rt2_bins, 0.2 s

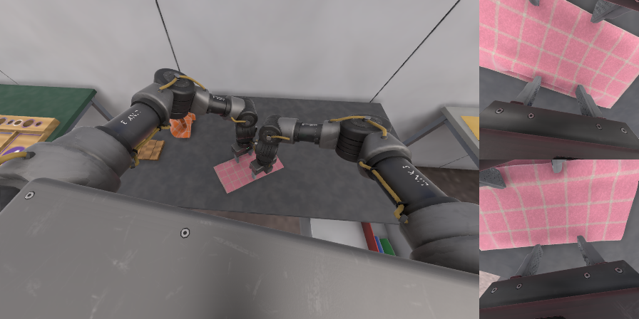R 453 -16 837, 0 0 -100, 72 -69 0, 68. L 522 79 837, 0 0 -100, -72 69 0, 68. Base. Head 12 60. Camera 116 14 1523, 49 10 -87, 21 -98 0

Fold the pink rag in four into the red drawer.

0 127 129 128 128 128 124 96 129 127 127 128 128 124 91 128 128 128 128 128
